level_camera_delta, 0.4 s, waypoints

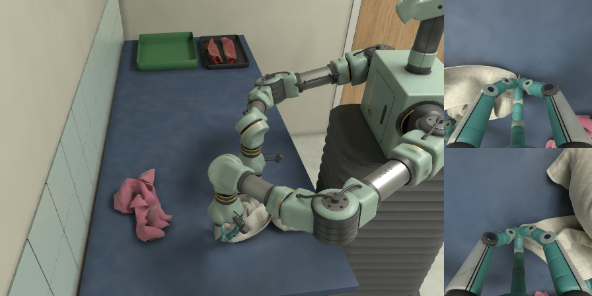R 85 859 912, 0 100 0, -35 0 -94, 1, tips 0 -5 147, 8 6 146, -8 7 147. L 10 857 722, 0 100 0, -49 0 -87, 0, tips 0 9 146, 6 -4 147, -6 -4 146. Base. Camera 874, 0 61 80, 100 0 0

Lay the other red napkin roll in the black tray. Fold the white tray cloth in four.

R499488500500498500549t500534473i461476459m538476459 L500489500500502500550t500466474i460524456m537522461 B500500500
